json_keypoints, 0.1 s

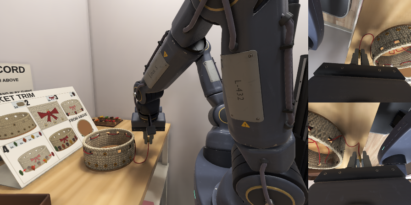R 366 -41 92, -11 42 -90, -97 -26 0, 18. L 355 -1 93, 11 -41 -91, 97 26 0, 7. Base. Camera 213 520 347, 22 -95 -20, -97 -23 1
{"right": {"points": [379.3, -90.5, 199.8, 384.4, -35.6, 91.5, 347.3, -45.5, 91.6]}, "left": {"points": [341.7, 47.6, 201.3, 368.3, 2.1, 92.7, 342.4, -4.9, 92.6]}, "base": [0.0, 0.0, 0.000]}

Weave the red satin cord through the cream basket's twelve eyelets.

{"right": {"points": [379.1, -90.6, 199.9, 375.4, -38.2, 91.6, 356.1, -43.3, 91.6]}, "left": {"points": [341.6, 47.6, 201.4, 364.9, 1.1, 92.8, 345.6, -4.1, 92.7]}, "base": [0.2, -0.2, 0.000]}
